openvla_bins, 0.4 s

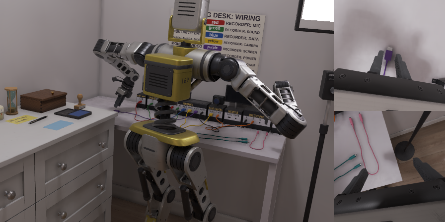R 516 60 1686, 15 75 64, 88 19 -43, 110. L -291 -38 2173, -46 80 38, 37 -22 90, 29. Base. Camera 1346, 8 -96 -26

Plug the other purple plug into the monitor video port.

128 128 128 128 128 128 255 127 147 134 128 129 128 67 128 128 128
